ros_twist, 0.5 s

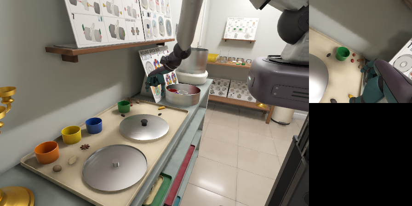R 534 -119 109, 1 4 -100, 99 -16 0, 49, tips 15 3 124, 15 91 126, 6 43 74, -10 40 66, -22 39 60. Base. Camera 199 620 400, 38 -84 -40, -90 -43 4

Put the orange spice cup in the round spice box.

twist: {linear: {x: 0.060, y: 0.233, z: -0.011}, angular: {x: 0.06, y: 0.00, z: 0.25}}
gripper: {position: 0.049}
thumb: {thumb_x: 0.000, thumb_y: 0.000, thumb_z: 0.000}
index: {index_x: 0.000, index_y: 0.000, index_z: 0.000}
middle: {middle_x: 0.000, middle_y: 0.000, middle_z: 0.000}
ring: {ring_x: 0.000, ring_y: 0.000, ring_z: 0.000}
little: {little_x: 0.000, little_y: 0.000, little_z: 0.000}
cmd_vel: {linear: {x: 0.000, y: 0.000}, angular: {z: 0.000}}
